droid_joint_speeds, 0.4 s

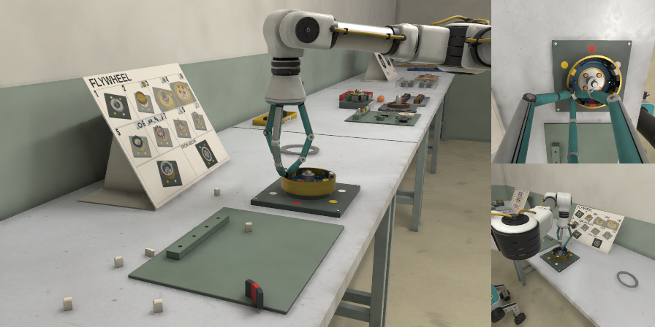R joints 86 68 -75 111 88 -97 -107, 557 -385 58, -1 0 -100, -87 50 1, 8, tips 0 -12 199, 10 5 199, -8 4 199. Torso joints 258. Base. Camera 207 598 356, 39 -88 -26, -91 -41 0

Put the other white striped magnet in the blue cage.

[0.00, 0.00, 0.00, 0.00, 0.00, 0.00, 0.00, 0.92, 0.000, -0.010, 0.000, 0.014, 0.007, 0.001, -0.011, 0.005, 0.000, 0.000, 0.000, 0.000, 0.000]
